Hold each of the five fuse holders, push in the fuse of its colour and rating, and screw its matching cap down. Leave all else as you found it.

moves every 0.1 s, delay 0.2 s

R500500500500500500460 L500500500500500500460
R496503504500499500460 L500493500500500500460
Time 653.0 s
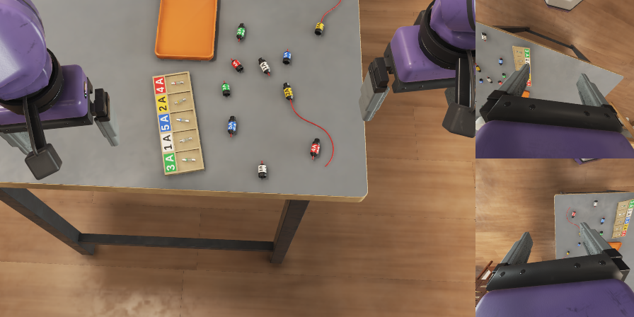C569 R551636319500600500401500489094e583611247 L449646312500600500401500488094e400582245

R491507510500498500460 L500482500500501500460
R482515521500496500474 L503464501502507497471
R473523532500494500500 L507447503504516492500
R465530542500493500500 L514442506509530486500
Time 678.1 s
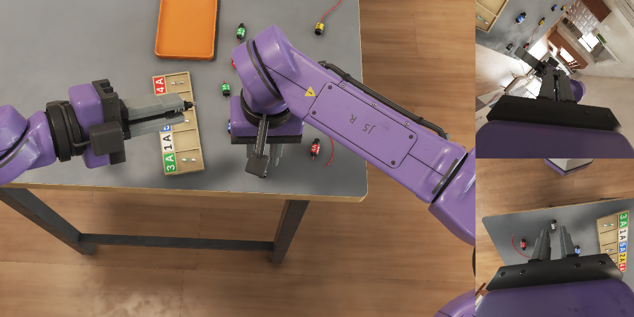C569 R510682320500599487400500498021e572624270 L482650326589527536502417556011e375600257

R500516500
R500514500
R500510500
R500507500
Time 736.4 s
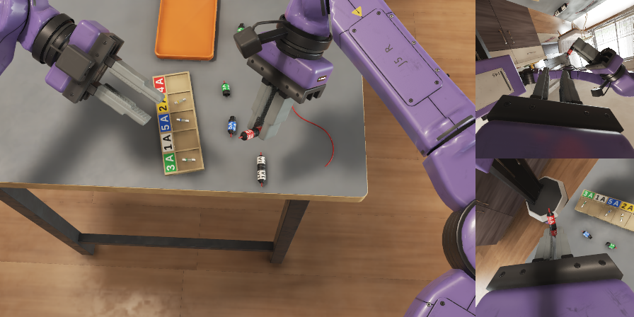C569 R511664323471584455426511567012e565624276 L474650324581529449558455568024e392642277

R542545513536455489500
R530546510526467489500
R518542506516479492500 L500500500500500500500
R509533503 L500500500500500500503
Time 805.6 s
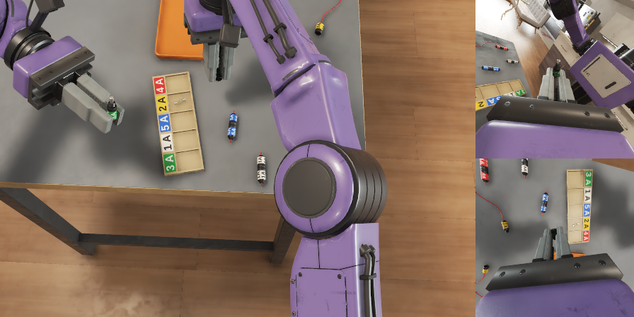C569 R491671351487594469407478470012e524622289 L460651321577512437447459426011e391635276

R468444477510474558500
R468448476514477559500
R467452476519481560500
R467455476523486560500
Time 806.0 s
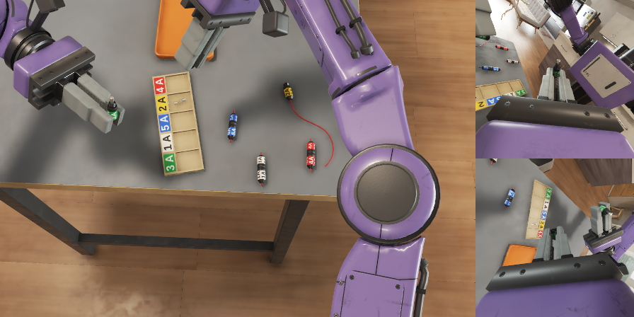C569 R481652344446576463447435445012e538620287 L460651321577512437447459426011e391636276

R466461475527491559500
R467467473529495557500e548542483
R469480472528500550500
R473492473524503542500
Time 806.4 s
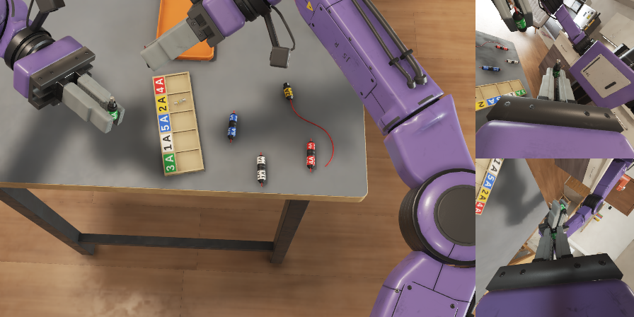C569 R471639337414538466502436424012e555627282 L461651321577512437447459426011e391636276

R481506478516503529500
R487513483509502517500
R493513490
hold
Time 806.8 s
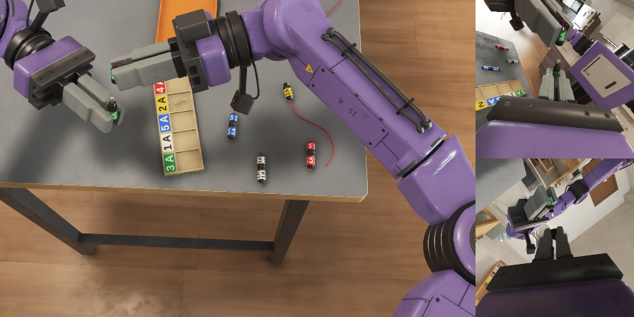C569 R462636329404505473523462410012e566639278 L461651321577512437447459426011e391635276

R499504498
hold
hold
hold
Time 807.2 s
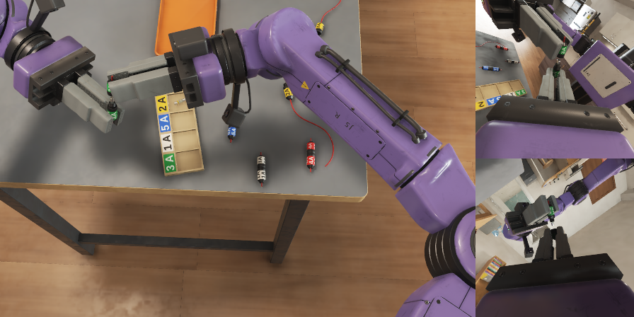C569 R461639327404502473525465410012e567643277 L461651321577512437447459426011e391635276

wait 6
R499501499499500499500
R498503498498499498500
R498505497
R498506497
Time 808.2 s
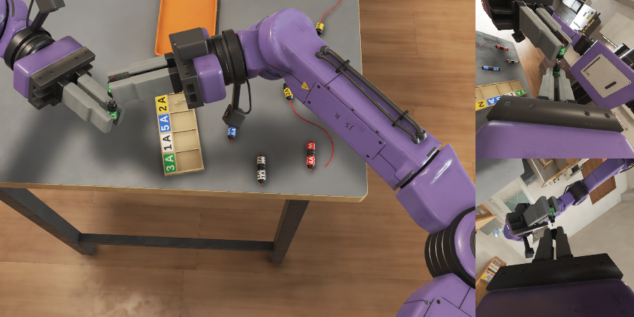C569 R461639327404502473524464410012e567643277 L461651321577512437447459426011e391635276

R499506497
R499506497
R499506497
R499505497
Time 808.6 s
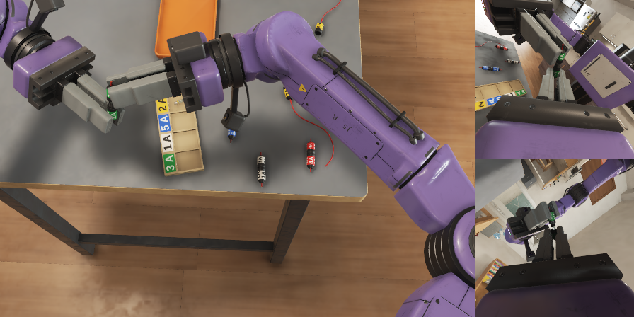C569 R461641326404503472525463411012e567643277 L460651321577512437447459426011e391635276

R499505498
R500504498
hold
hold
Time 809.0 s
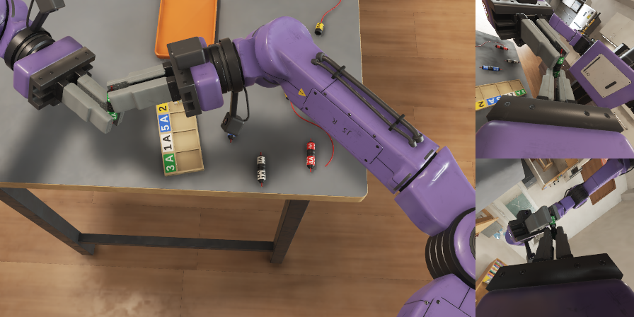C569 R460642325404503472525463411012e568643277 L460651321577512437447459426011e391635276

hold
R499501499500499499510
hold
hold
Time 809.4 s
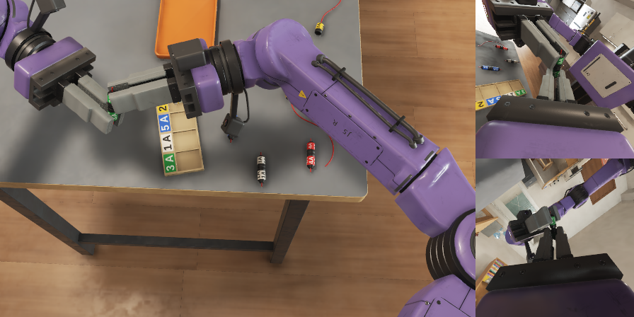C569 R460643325404503473525463410012e568644276 L461651321577512437447458426011e391635276

hold
R500500500500500498500
R500500500501498493500
R500500500503495487500
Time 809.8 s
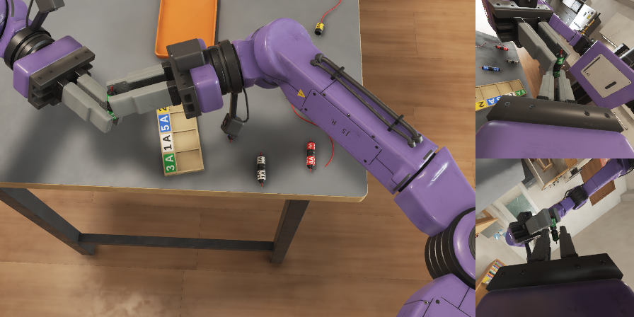C569 R460643325404504472525463411022e568644277 L460651321577512437447459426011e391635276

R500500499506490477500
R500500499509486469500
R499500500510484463500
R500500500511484460500
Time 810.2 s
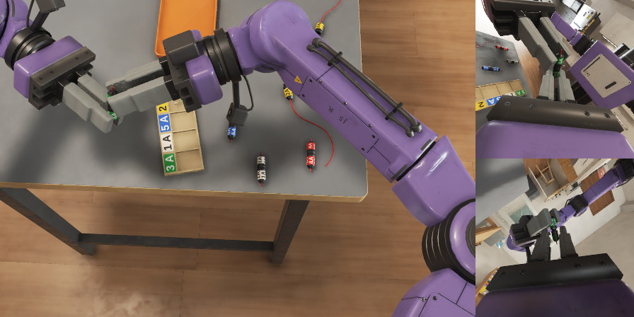C569 R460643325408519466525462411022e566640278 L461651321577512437447459426011e391635276

R500500501511484459500
R501500500512483458500
R501500500512483458500e433461508
R500500500511483459500
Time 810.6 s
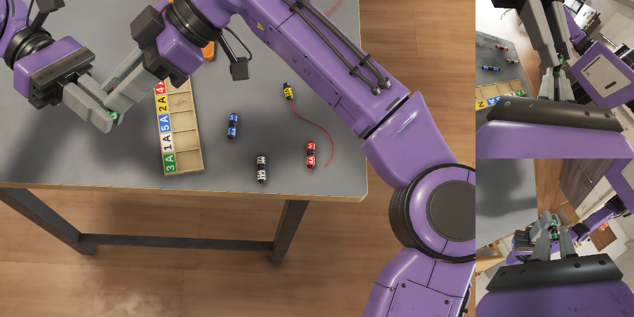C569 R460644325431558456525462411022e552625284 L461651321577512437447459426011e391635276

R500499501510484462500
R500499501510483469497
R500499500512470488500
R500500499513454508500
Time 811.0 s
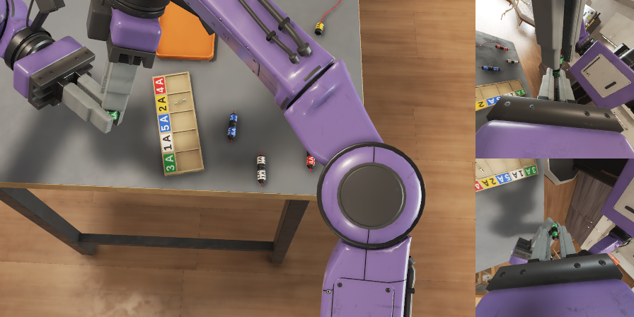C569 R461644325471584455525461411022e531614285 L460651321577512437446459426011e391636276

R501501500512440523500
R501501500511434530500e501509504
R500500500510432532500e501505502
R499499500510432532500e501502499
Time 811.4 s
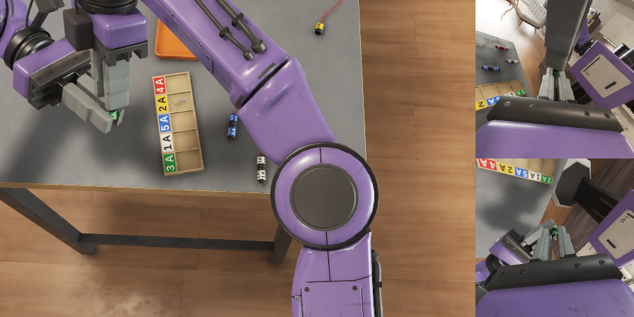C569 R461643325487590458566476429019e521613285 L461651321577512437447459426011e391635276

R499500499510432532500e500501500
R500500500511432532500e501502501
R500500500511431533500e501500500
R500500500511431533500e501499500
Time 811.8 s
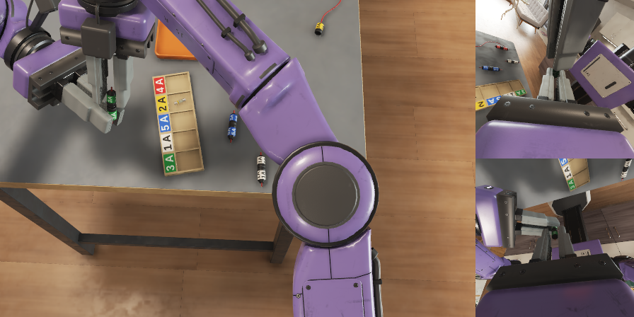C569 R461643325487590458599511493019e521614286 L460651321577512437447459426011e391635276

R500500500510431532500e499499499
R500500500510431532500e500500499
R500500500510431532500
R500500500510431533500
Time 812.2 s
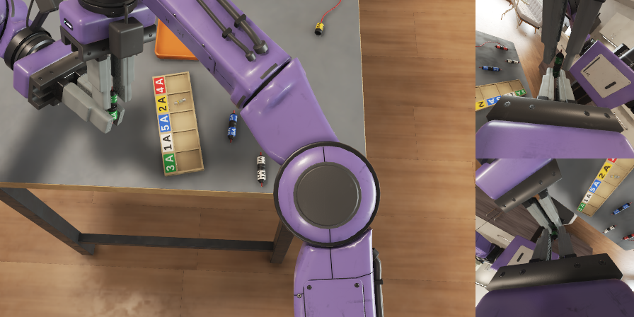C569 R461643325486590458574537555019e521614286 L460651321577512437447459426011e391636276

R500500500511431533500
R501500500510435531500
R500500500508452522500
R500500500504473513482
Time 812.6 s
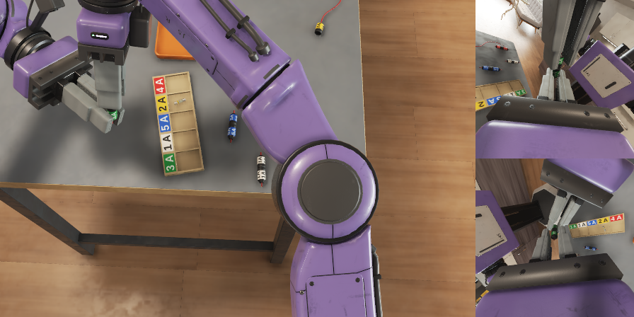C569 R461643325486590458490541591019e521617287 L460651321577512437447459426011e391635276

hold
hold
hold
hold
